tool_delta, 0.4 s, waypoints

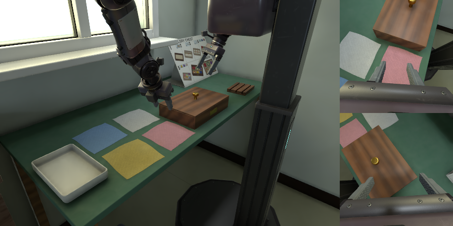R 169 298 1075, -44 88 -15, -32 0 95, 110. L -27 353 768, 23 85 47, 90 0 -44, 50. Base. Camera 482, 0 45 89, 100 0 0

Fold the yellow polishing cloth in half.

R497502500500500500500 L503500501500500500500 B494525500
